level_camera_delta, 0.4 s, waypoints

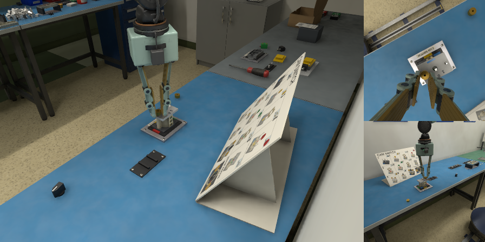R -77 450 683, 1 100 1, 96 -1 29, 20. Base. Camera 553, 0 59 81, 100 1 0

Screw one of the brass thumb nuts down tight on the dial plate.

R495501500500574501495 B500500500
